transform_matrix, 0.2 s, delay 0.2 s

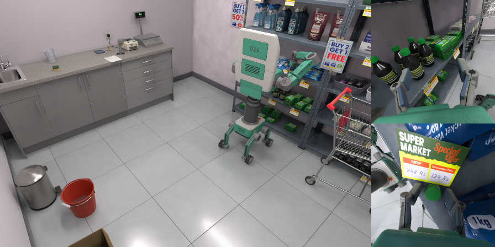R 541 -108 864, 0 0 -100, 78 -63 0, 52. L 424 57 631, 57 -79 -22, -81 -59 0, 94. Base. Camera -2103 -1137 1955, 56 60 -57, 73 -69 0
right matrix: 0.625 0.780 -0.002 0.541 0.780 -0.625 0.001 -0.108 -0.001 -0.002 -1.000 0.864; gripper: 0.052
left matrix: 0.127 -0.810 0.572 0.424 -0.178 -0.586 -0.790 0.057 0.976 -0.002 -0.219 0.631; gripper: 0.094
base: 0.000 0.000 0.000

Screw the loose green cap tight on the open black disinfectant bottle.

right matrix: 0.626 0.780 0.008 0.541 0.780 -0.626 0.000 -0.107 0.005 0.006 -1.000 0.864; gripper: 0.010
